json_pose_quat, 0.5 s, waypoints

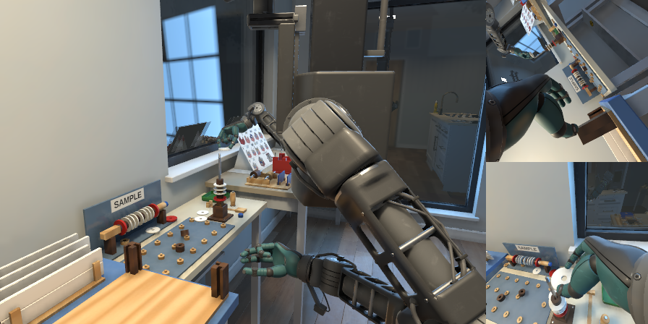R 376 -620 314, 17 61 -77, 96 -27 0, 24, tips 15 20 124, 16 72 125, 6 45 63, -10 43 56. L 188 42 129, 97 23 -2, -23 97 -1, 45, tips 15 -17 124, 24 -77 126, 7 -77 125, -10 -40 66. Base. Camera 90 781 557, 14 -97 -22, -99 -15 0
{"right": {"position": [0.376, -0.620, 0.314], "rotation": [0.204, -0.748, -0.570, -0.270], "gripper": 0.024, "thumb": [0.015, 0.020, 0.124], "index": [0.016, 0.072, 0.125], "middle": [0.006, 0.045, 0.063], "ring": [-0.010, 0.043, 0.056]}, "left": {"position": [0.188, 0.042, 0.129], "rotation": [0.696, -0.084, 0.709, 0.077], "gripper": 0.045, "thumb": [0.015, -0.017, 0.124], "index": [0.024, -0.077, 0.126], "middle": [0.007, -0.077, 0.125], "ring": [-0.010, -0.040, 0.066]}, "base": [0.000, 0.000, 0.000]}

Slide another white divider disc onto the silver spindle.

{"right": {"position": [0.389, -0.578, 0.311], "rotation": [0.194, -0.753, -0.574, -0.256], "gripper": 0.009, "thumb": [0.016, 0.027, 0.123], "index": [0.016, 0.065, 0.124]}}
